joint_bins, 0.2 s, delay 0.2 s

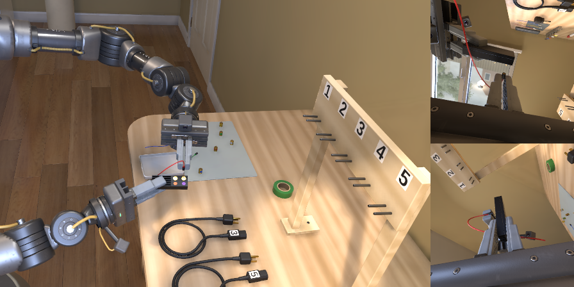R joints 52 -6 -66 65 4 3 -32, 647 244 207, 50 85 17, -12 26 -96, 14. L joints 71 58 -74 82 -17 35 70, 678 293 251, 48 -86 -16, 87 48 2, 5. Torso joints 704. Camera 999 -360 851, -29 75 -59, 89 44 12

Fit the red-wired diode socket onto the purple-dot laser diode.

128 128 128 128 128 128 128 0 128 127 128 127 128 128 128 0 128
